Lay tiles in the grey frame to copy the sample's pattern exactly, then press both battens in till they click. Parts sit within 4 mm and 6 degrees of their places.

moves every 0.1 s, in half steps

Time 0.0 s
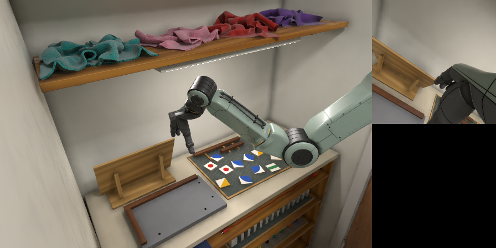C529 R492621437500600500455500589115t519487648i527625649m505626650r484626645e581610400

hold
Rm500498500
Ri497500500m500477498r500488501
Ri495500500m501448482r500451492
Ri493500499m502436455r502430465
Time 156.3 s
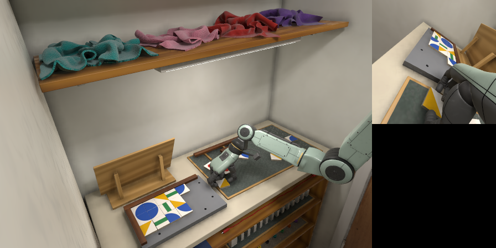C529 R532691452500600500405500468027t522524630i522589631m508552590r486548580e624638410

Rt499502502i500497500m500500497r500501497
Rt500504501i501495499m500500496r500500496
Rm500500496
Rt500505497i501493498m500500496r500500497
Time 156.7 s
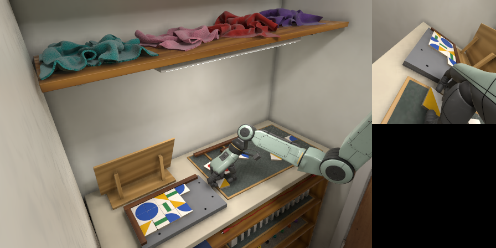C529 R532691452500600500405500469027t522525630i522589631m508553586r486549576e624638411

R503508500500500500500m500500496r500500497
R503502500t500507497i501492498m500500496r500500497
R504488499m500500496r500501497
R502472499m500500496r500501497
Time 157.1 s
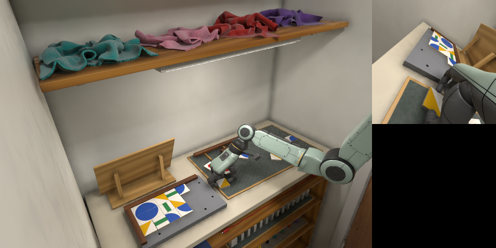C529 R532691452500600500405500469027t522525629i522588630m508553580r486549572e625638410

R494444500
R482428497500496503500m500501497r500501497
R443442491495488510500
R405470487492482515500
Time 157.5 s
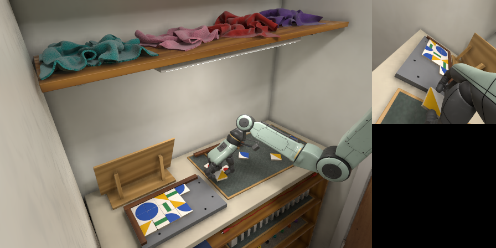C529 R526678451496600499406496465027t522525629i522588630m508554577r486550569e620636413

R393492489492480518500r500501498
R400504488493480516500
R420514490493484514500
R445524492493490511500
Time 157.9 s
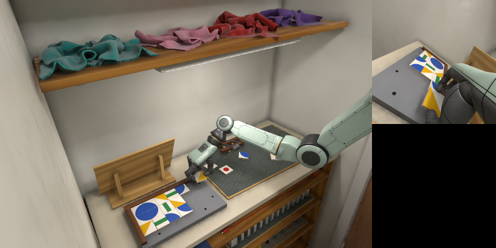C529 R504679448486599492414484452027t522525629i522588630m508554576r486551567e606628421

R472524495497494508500
R490512498
hold
hold
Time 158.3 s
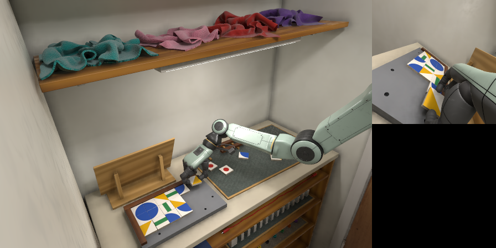C529 R500682448483598490416480450027t522525629i522588630m508554576r486551567e603626423

R501502502
R500514503498500501500
R497524503497500503500
R497522503
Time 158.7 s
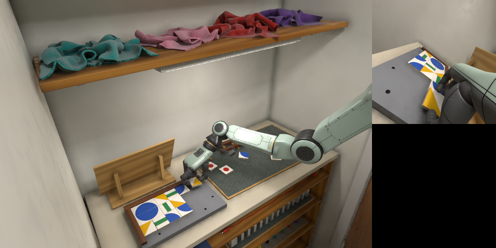C529 R500684448482598489416479450027t522525629i522588630m508554576r486551567e602625423

R496514501
R494506500
R493502501
hold
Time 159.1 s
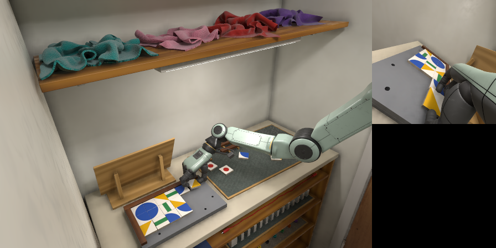C529 R499687448482598489416478451027t522525629i522588630m508554576r486551567e601624424

hold
hold
Rt501505499i501494499
R500502500t500502500i500498500
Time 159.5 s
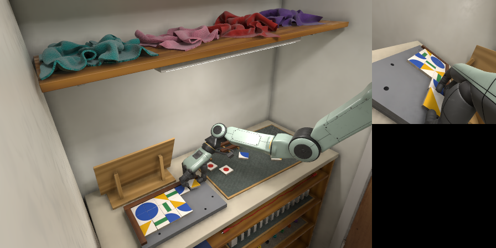C529 R498687448482598489416479451027t522525629i522589630m508554576r486551567e601624424

R500498500t500499500i500501500
R500494500
R500490500t500499500
R500490500500500497500t500499500i500501501
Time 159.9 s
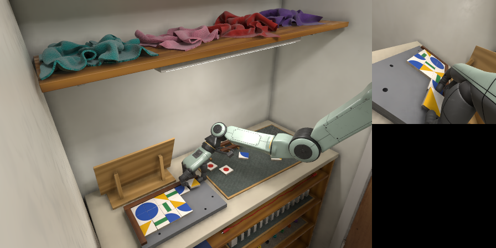C529 R498685448482598489416479451029t522523629i522590631m508554576r486551567e601624424

R495494497t497497504i499503505
R488496492500500500500t497496505m500500502r500499502
R490496495t498497504m500499507r500498506
R497490500r500499506
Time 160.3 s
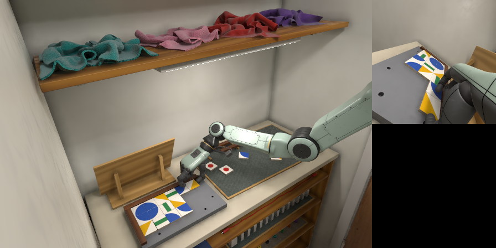C529 R497684447483598489416480451035t519519634i521593635m508553581r486550571e600624424

R501476502t500500501m500499505r500499505
R510466505500502500500t501500500m500500504r500499505
R535474525502512499500m500500505r500499505
R566490552503522495500t501500500r500499504
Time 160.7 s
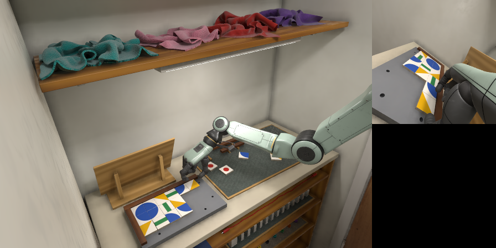C529 R502679451483598491412481456034t520519634i521593635m508552587r486548577e603626423

R585496569502528493500m500500503r500500503
R598496577502532493500m500500502
R600498580503534492500
R600500580504534489500
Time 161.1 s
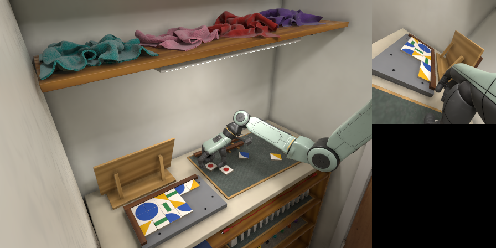C529 R521678466486599496404485475034t520520634i521593635m508552589r486549579e618633420

R600498580502534490500
R600498580502534490500
R599498581501532489500
R600500583501532489500
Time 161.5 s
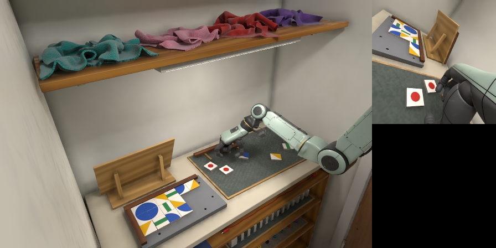C529 R547677486493600500400493504034t520520634i521593635m508552589r486549579e628637419

R599508581501534489500
R592514577499532490500
R568526558499524493500
R543534537500514494500
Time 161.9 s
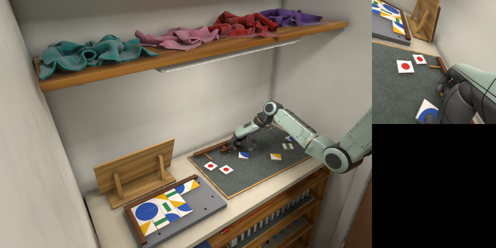C529 R564680499498600500403498523034t520520634i521593635m508552589r486549579e633637421

R519524516502506496500
R504508505
hold
hold
